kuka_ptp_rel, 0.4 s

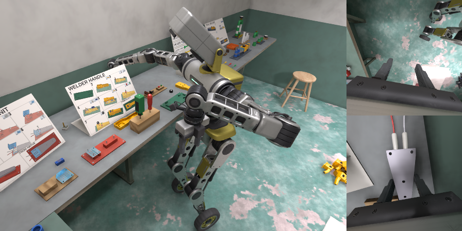R joints 53 74 -72 45 -84 71 -53, 354 -667 14, 0 0 -100, 36 -93 0, 52. L joints 143 72 -118 115 -67 105 -39, 340 330 318, 0 0 -100, -99 -16 0, 60. Torso joints 434. Base. Camera 693 806 883, -40 -70 -59, -88 46 6

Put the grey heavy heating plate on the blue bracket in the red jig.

R: PTP_REL {A1 0.58, A2 0.81, A3 0.10, A4 1.23, A5 -0.45, A6 0.64, A7 0.64}
R: GRIP(43.8)
L: PTP_REL {A1 0.02, A2 0.09, A3 0.00, A4 0.02, A5 -0.03, A6 0.03, A7 -0.04}
